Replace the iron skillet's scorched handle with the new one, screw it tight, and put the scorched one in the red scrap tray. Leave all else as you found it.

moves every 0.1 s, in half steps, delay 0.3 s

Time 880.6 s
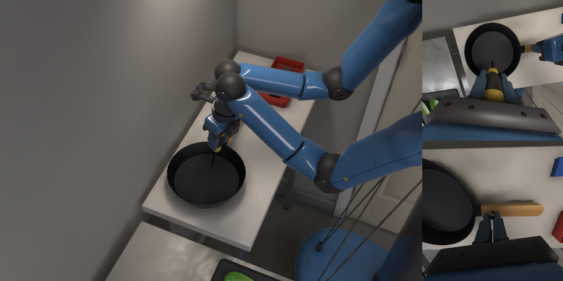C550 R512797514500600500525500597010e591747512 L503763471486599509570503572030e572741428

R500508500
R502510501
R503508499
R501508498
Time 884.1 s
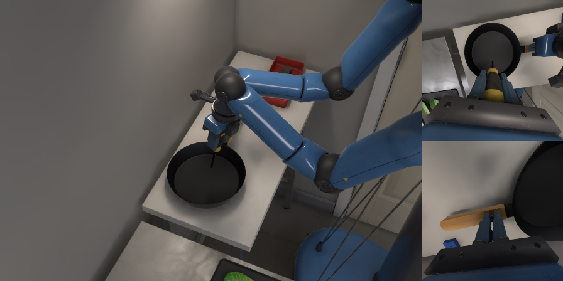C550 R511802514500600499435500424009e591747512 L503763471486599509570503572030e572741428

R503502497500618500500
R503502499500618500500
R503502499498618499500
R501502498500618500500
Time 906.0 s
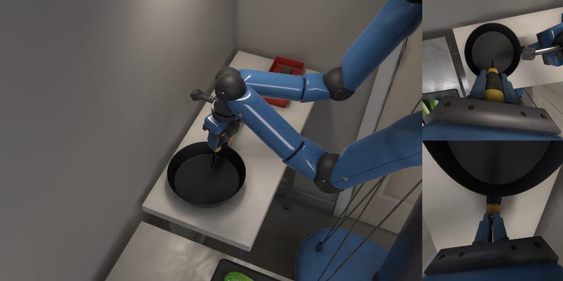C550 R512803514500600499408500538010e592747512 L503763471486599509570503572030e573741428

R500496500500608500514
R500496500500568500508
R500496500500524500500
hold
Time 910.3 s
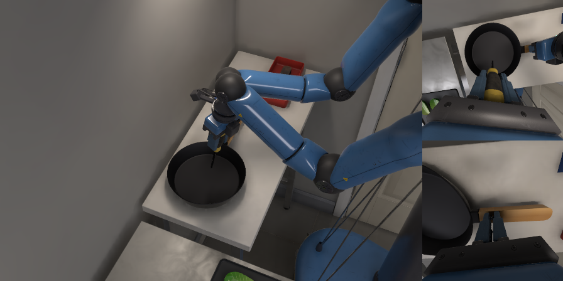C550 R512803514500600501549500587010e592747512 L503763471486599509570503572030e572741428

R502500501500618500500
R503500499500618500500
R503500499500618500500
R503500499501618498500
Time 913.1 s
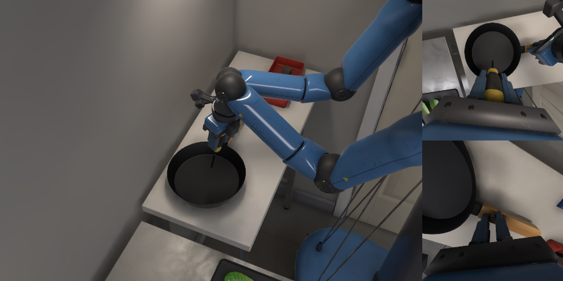C550 R512803514500600500479500598018e592747512 L503763471486599509570503572030e573741428

R500498500500382500500
R500498500500382500500
R502500501500384500500
R502500501500384500500
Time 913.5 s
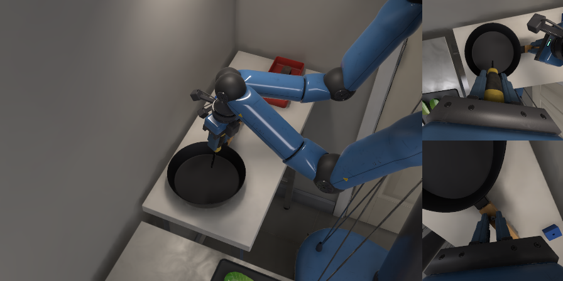C550 R512803514500600499421500561018e592747512 L503763471486599509570503572030e572741428

R500498500500382500500
R500498500498382499500
R500500500498382499500
R500500500499382502500
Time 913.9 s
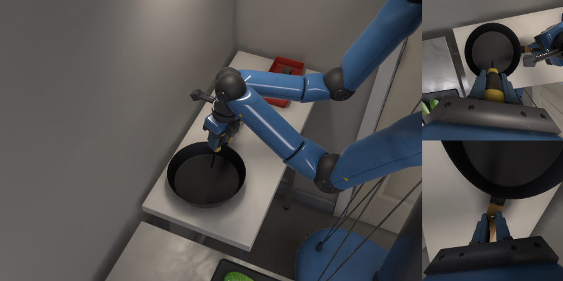C550 R512803514501600500403500477018e591747512 L503763471486599509570503572030e572741428

R500498500499382502500
R503498499500382500500
R501500498500382500500
R500500500500382500500
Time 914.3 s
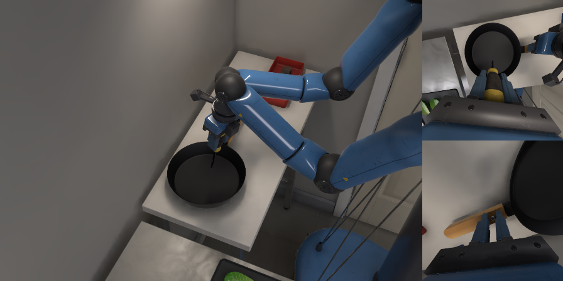C550 R512803514501600499457500410018e591747512 L503763471486599509570503572030e572741428

R500498500500384500500
R500498500500384500500
R500500500500382500500
R502500501500382500500
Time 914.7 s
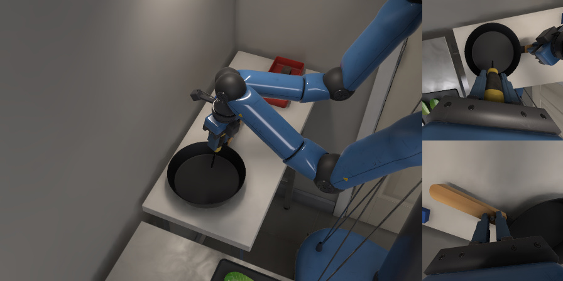C550 R512803514501600500544499410018e591747512 L503763471486599509570503572030e572741428

R502500501500382500500
R500500500500382500500
R500500500500382500500
R500498500498382499500
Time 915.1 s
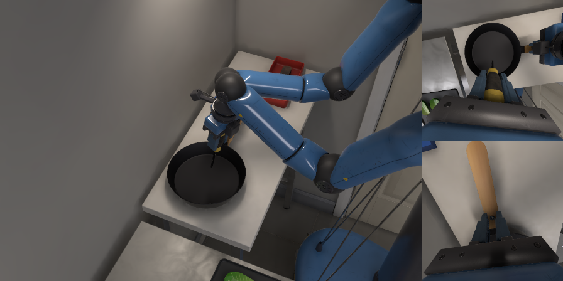C550 R512803514501600501598499478018e591747512 L503763471486599509570503572030e572741428

R500498500498382499500
R500500500499382502500
R500500500499390502489
R502498501500432500500
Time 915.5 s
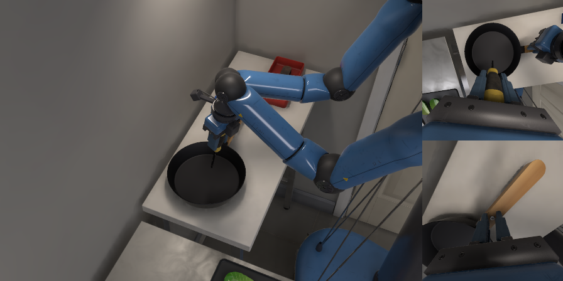C550 R512803514501600500578499563018e591747512 L503763471486599509570503572030e572741428

hold
hold
R500500500500500500500
hold
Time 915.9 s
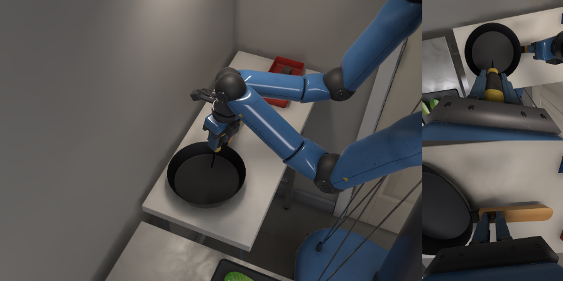C550 R512803514500600500525500597010e592747512 L503763471486599509570503572030e572741428

R500500500500500500496
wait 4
R500502500
hold
hold
R500502500500550500500
R500502500500598500500
R500502500500616500500
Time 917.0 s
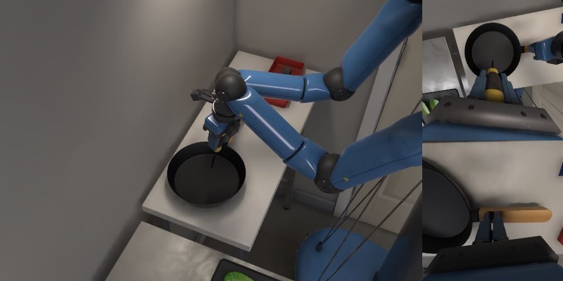C550 R512803514500600500525500597009e591747512 L503763471486599509570503572030e572741428

R500502500500618500500
R500502500500618500500
R500502500501618498500
R500502500501618498500
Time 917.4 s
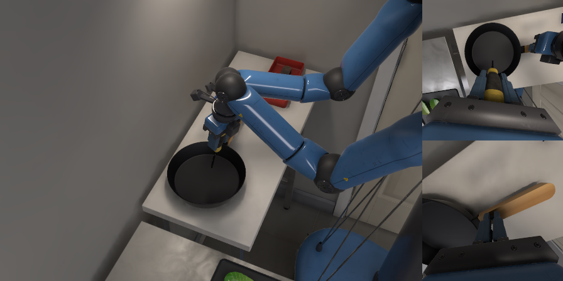C550 R512803514500600500581500559009e591747512 L503763471486599509570503572030e572741428

R500502500500618500500
R500502500502618501500
R500502500500618500500
R500502500500618500500
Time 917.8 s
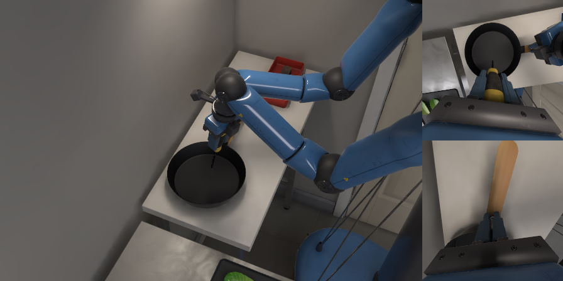C550 R512803514501600500597499474009e591747512 L503763471486599509570503572030e572741428

R500502500500618500500
R500502500501618498500
R500502500501618498500
R503502499500618500500
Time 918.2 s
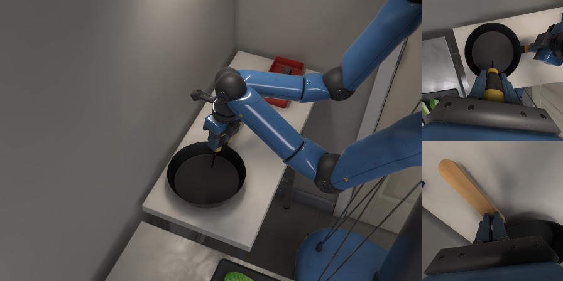C550 R512803514501600500541500409009e591747512 L503763471486599509570503572030e572741428

R503502499500616500500
R503502499500616500500
R501502498500618500500
R501502498500618500500
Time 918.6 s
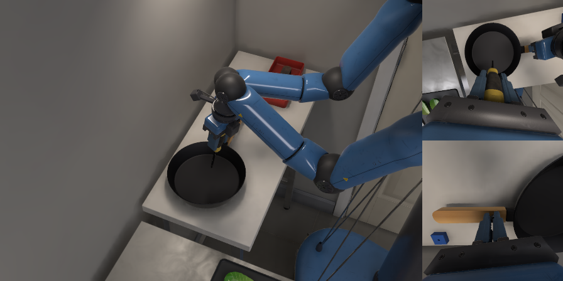C550 R512803514501600500454500411010e591747512 L503763471486599509570503572030e572741428

R500502500500616500500
R500502500500616500500
R499502502500610500500
R500502500500568500500
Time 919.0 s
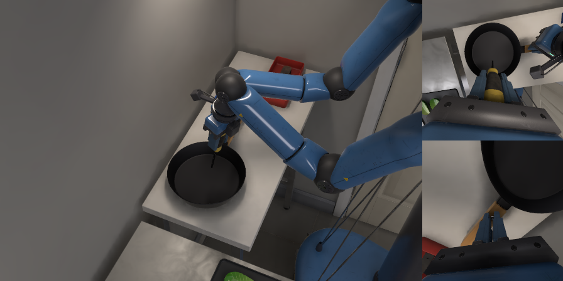C550 R512803514500600499402500479010e591747512 L503763471486599509570503572030e573741428

R500502500500524500500
hold
hold
R500502500500500500514
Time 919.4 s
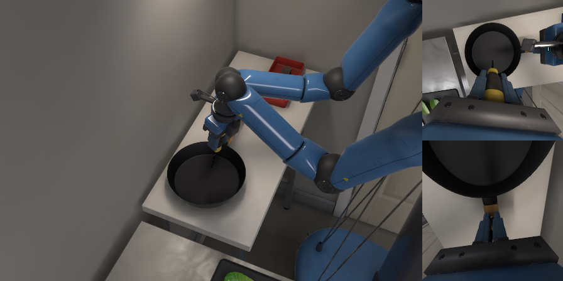C550 R512803514500600499409500541009e591747512 L503763471486599509570503572030e573741428

R500502500500500500513
hold
hold
hold
hold
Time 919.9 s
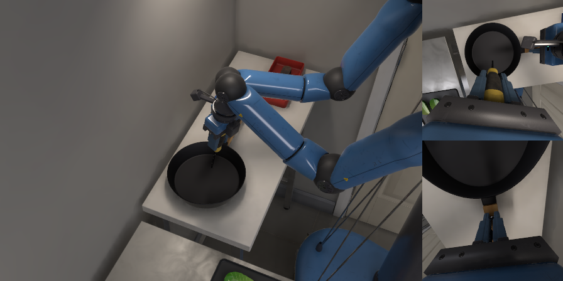C550 R512803514500600499409500542018e591747512 L503763471486599509570503572030e572741428

L501500503
R501494503 L502500511500502500500
R502490505497498501534 L505500525498504499500
R506484517485500507500 L510498548497508497500
R515482533472500513500 L513500569494514493500
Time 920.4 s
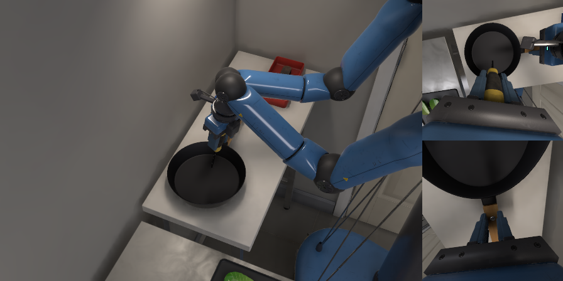C550 R512803514500600499409500542022e591747512 L504763472486599509570503571030e572741429

R525486554454500519500 L516500585492516493500
R530492569441500527500 L520500595492516493500
R532494574436500530500 L521500599494518493500
R532498569441500527500 L518502596495518492500
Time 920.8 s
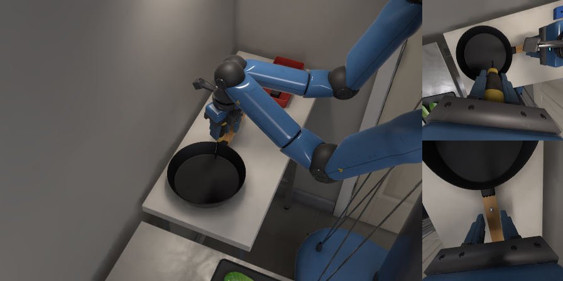C550 R515800521491597478409501541051e598749517 L506764485491599506576503565030e570736437

R522506549454500521500 L516502585495516492500
R510516525469500514500 L513500573496514494500
R500524500485500507500 L511498551500510496500
R494530481 L506498530501506498500
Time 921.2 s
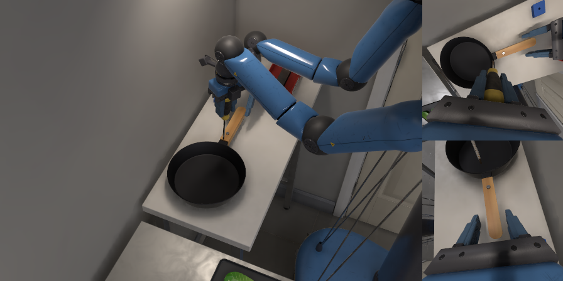C550 R521800536473575440409500541056e603750526 L510764507498600501584502554030e566726451

R491528473 L503498514
R490524475
R494518483
R497510490
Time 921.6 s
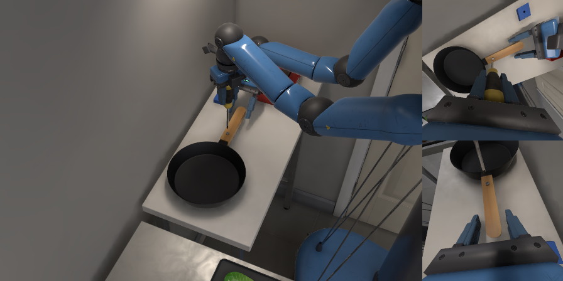C550 R520806533471570435409500541056e602749527 L512764515499600500587500549030e565720456

hold
hold
R500500500
hold
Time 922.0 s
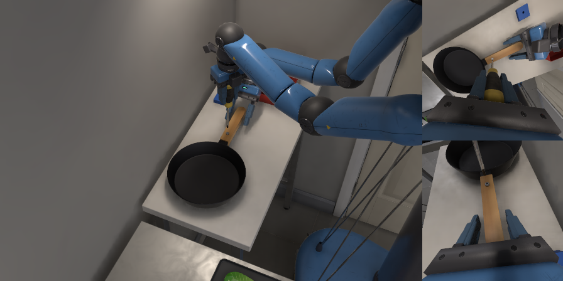C550 R519809531471570435409500541056e602749527 L512764515499600500587500549030e565720456

R500498500500500500466
R500498500
hold
hold
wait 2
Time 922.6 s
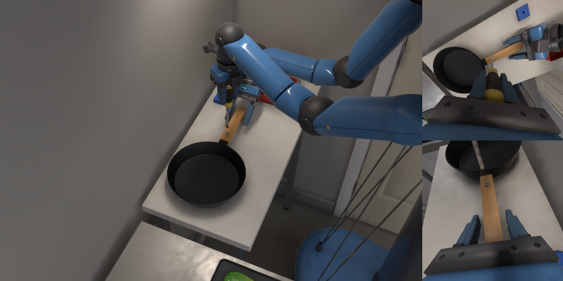C550 R519809531471570435409500541051e602749527 L512764515499600500587500550030e565720456

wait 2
L501504498
L501514498
L501524498
L500528500
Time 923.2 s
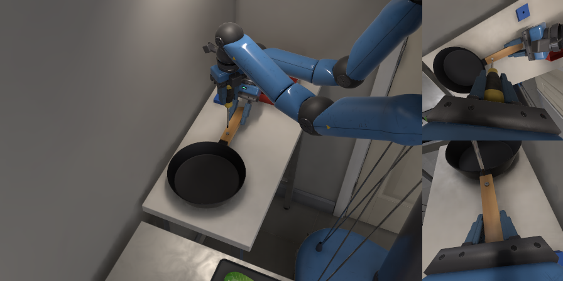C550 R519809531471570435409500541034e602749527 L512764515499600500587500550030e565721456

L502526501
L502520501500500500500
L503514499
L501516498
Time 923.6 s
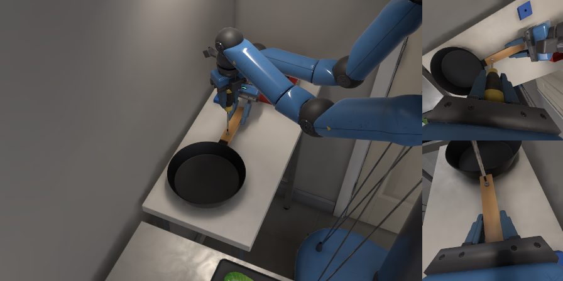C550 R519809531471570435409500541034e602749527 L512770514500600500587500550030e566722456

hold
L501514498
hold
hold
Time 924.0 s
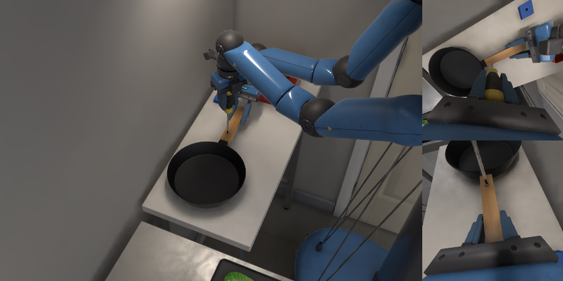C550 R519809531471570435409500541034e602749527 L512771515499600500587501550030e565721456

L501512498501516498500
L503512499500544500500
L503512499498564499500
L503514499498570499500
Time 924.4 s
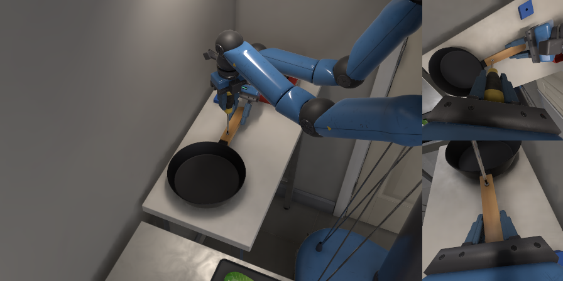C550 R519809531470570435409500542034e602749527 L512771515499600500588500548030e565721456

L501514496500570500500
L501512496500570500500
L501510498498572499500
L501510498498572499500
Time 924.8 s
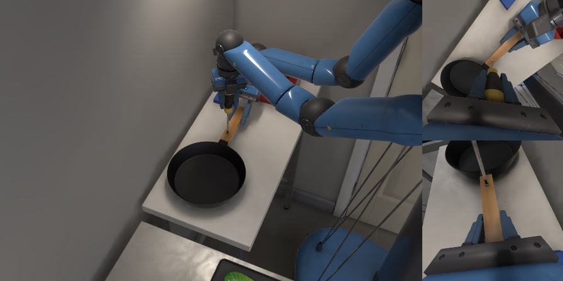C550 R519809531470570435409500542034e602749527 L512771515499600500600501504030e566722456

L501512496498572499500
L501512496498572499500
L501514496498572499500
L501514496498572499500
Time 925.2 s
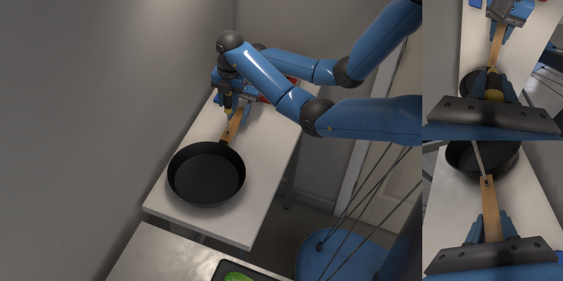C550 R519809531470570435409500542034e602749527 L512771515499600500588501453030e566721456

L501512496500572500500
L501512496500572500500
L500514496497574501500
L499512497497574501500
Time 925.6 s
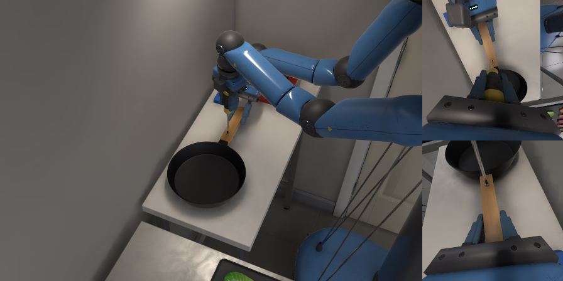C550 R519809531470570435409500542034e602749527 L512771514499600500553500415030e566722455

L499512497498572499500
L500512496498574499500
L501512496499574502500
L501512496499574502500
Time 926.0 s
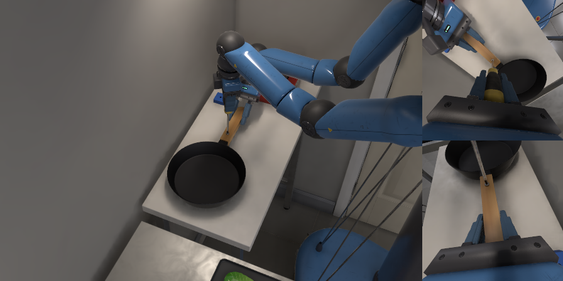C550 R519809531470570435409500542034e602749527 L512771514499600500503500400030e566722455

L499512497497564501500
L499514497498546499500
L501514498498532499500
L501512496498528499500
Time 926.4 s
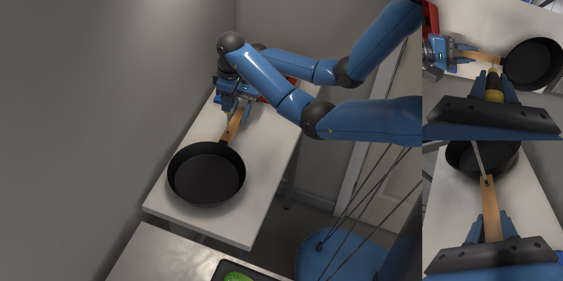C550 R519809531470570435409500542034e602749527 L512771514498600501453500412030e566723455

L501512496498528499500
L501514496498528499500
L501514496498530499500
L501514496496530499500
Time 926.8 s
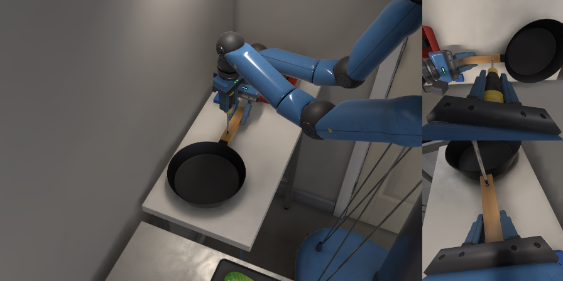C550 R519809531470570435409500542034e602749527 L512771514498600501435500424031e566723455

L501514496496528499500
L501512496497526501500
L500512496499526502500
L499512497498528499500
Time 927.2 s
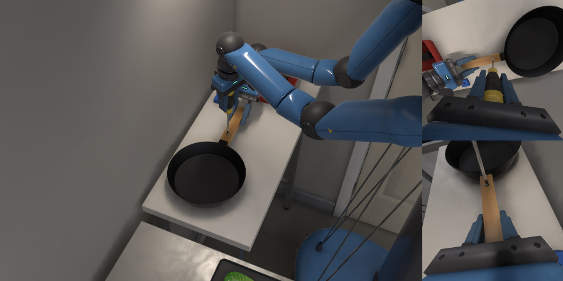C550 R519809531470570435409500542034e602749527 L512771514499600501422500437031e566722455

L499514497498540499500
L499514497497558501500
L499514497497570501500
L499512497497574501500
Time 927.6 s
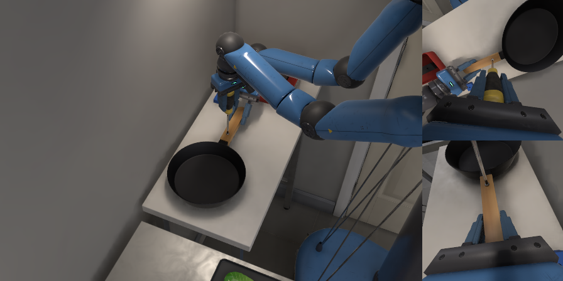C550 R519809531470570435409500542034e602749527 L512771514499600501412500452030e566722455

L499512497499566502500
L499514497499548502500
L499514497499534502500
L499512497499530502500
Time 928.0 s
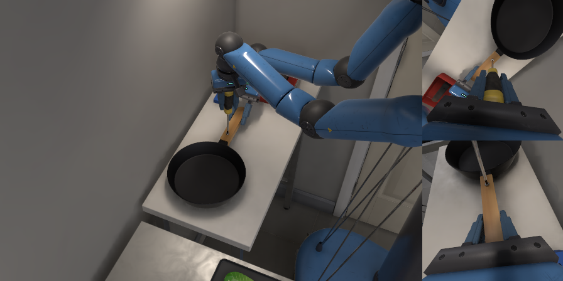C550 R519809531470570435409500542034e602749527 L512771514500600501400500497030e565722455

L498512499497530501500
L500512500497530501500
L501512498499530502500
L501512498499530502500
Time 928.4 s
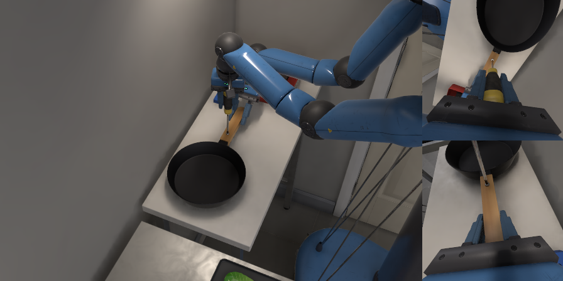C550 R519809531470570435409500542034e602749527 L512771514500600502402499519030e565722455

L499512497499530502500
R498500499500500500500 L498500499500496500500
hold
hold
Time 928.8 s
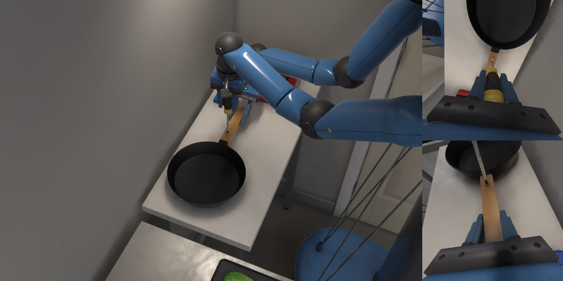C550 R519809531470570435409500542034e602749527 L512771514500600501407499536031e566722455

R500500500
L500500500
R500500500500500500522
hold
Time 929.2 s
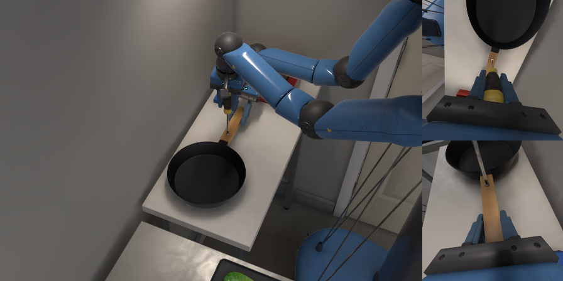C550 R519809531470570435409500542034e602749527 L512771514500600501405499532031e565722455

hold
hold
hold
hold
L500500500
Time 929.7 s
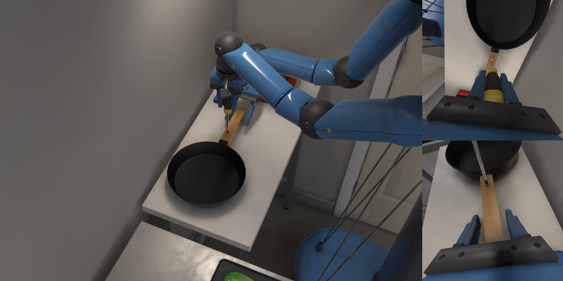C550 R519809531470570435409500542056e602749527 L512771514500600501405499532031e565722455

R502494505 L500496500
R506486513 L500488500500498500500
R511472523 L499480497502500501500
R515460529 L497476490505506504500
R511448523499498502500 L496482477511524510500
R504442508499494504478 L492490463519544518500
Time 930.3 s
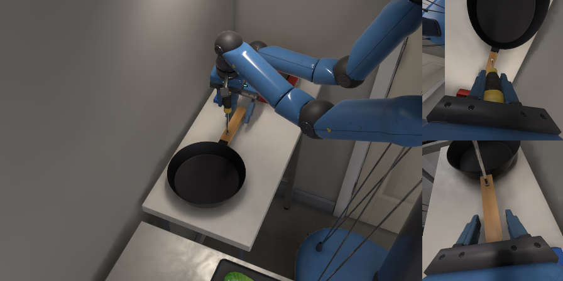C550 R520805534470570435409500541056e603749527 L511769514500600502405499532030e565722455

R488442481500484506500 L486502450522564527500
R472444454498476510500 L484510441523576536500
R459448433496468516500 L482514438521580542500
R454450423495464519500 L482512440519578547500
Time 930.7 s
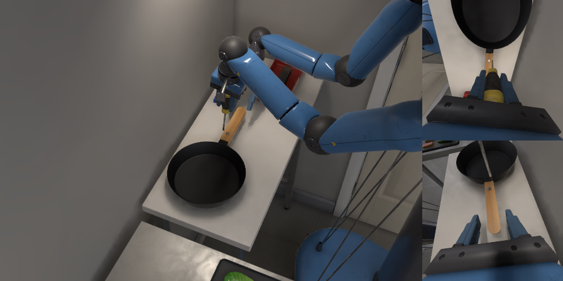C550 R521794535472569433407497536053e602749528 L509767507489598516421481559030e571733444

R451450420494462523500 L485510443514572550500
R453452421491464524500 L486508450510562548500
R457456426492468523500 L492506465507544539500
R463460437492472521500 L496504477504526525500
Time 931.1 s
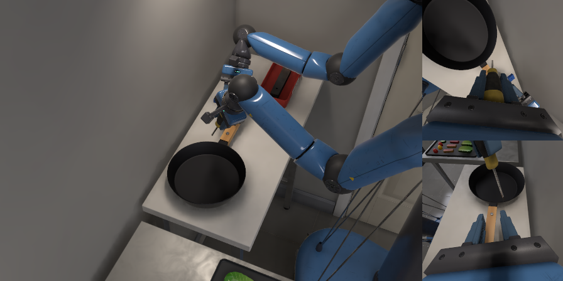C550 R511782519481564425402484511034e593746527 L506769493474587541477453585030e582746426

R472470455493480514500 L498502489500512513500
R482482474495488509500 L499500497500504504500
R492492488498494506500
R499498497
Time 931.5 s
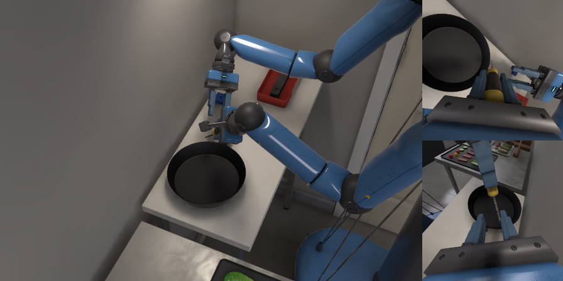C550 R502774505489557419405470492034e584742526 L504770488467579551507448585030e588750419

hold
hold
hold
hold
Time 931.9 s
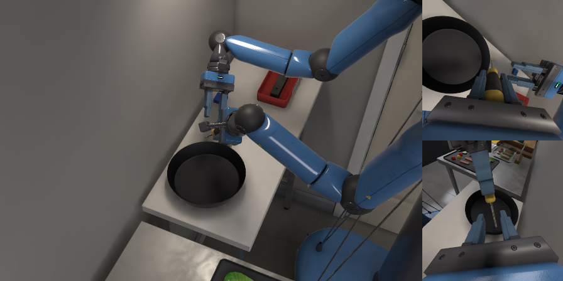C550 R501773504490556418406468489034e583741526 L504770488467579551508448585030e588750419

hold
R500504494
R499510485498500499500
R500518472
R498524465
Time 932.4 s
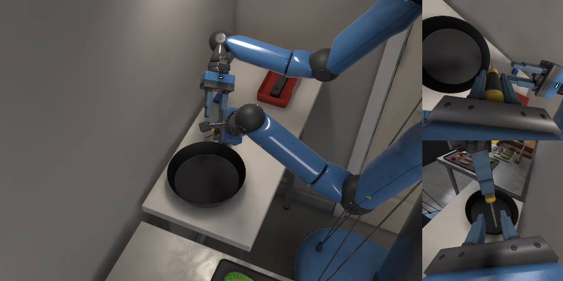C550 R501773504490556418406468490034e583741526 L504770488467579551508448585030e588750419

R496524464
R495520466
R498516476
R499512485
